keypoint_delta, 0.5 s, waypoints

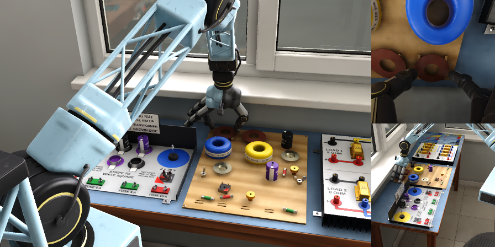R 98 798 1285, 3 98 19, -97 -2 24, 62, tips 0 -43 175, 30 125 157, 0 42 178, -30 124 157. Base. Camera 841, -2 52 85, 100 4 0

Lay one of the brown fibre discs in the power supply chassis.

R501516503505499499496499501t500500500i500500500m500500500r500500500 B500500500
